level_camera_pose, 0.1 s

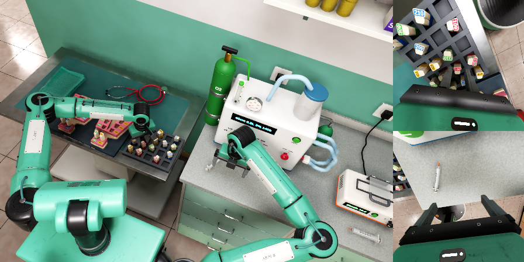R 236 992 542, 0 100 0, 93 0 -37, 110. L -125 1177 766, 0 100 -1, -89 -1 -46, 30. Camera 1248, 9 81 58, 99 -11 0
R559748386500600500593500463110 L469794442500600499411499454030

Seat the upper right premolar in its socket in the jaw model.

L469796442500600499412499452030
